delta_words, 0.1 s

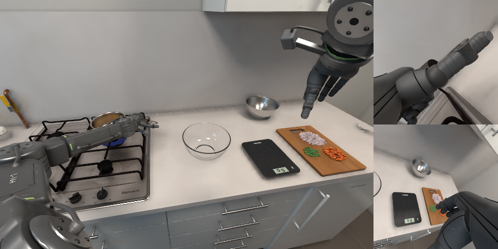R 260 169 319, 0 100 0, 57 0 82, 81, tips 13 -10 103, 18 89 104, 3 90 105, -11 90 102, -24 88 86. L -224 478 672, -6 88 48, -9 47 -88, 4, tips 103 -16 35, 18 -34 55, 5 -32 55, -7 -27 55, -11 -23 66. Camera 569, 0 57 82, 100 0 0

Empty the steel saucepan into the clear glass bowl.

R right 0 tipaway 0 L up 3 near 1 tipleft 1 open 3t500500500i500498496m500497495r499498495l501500499
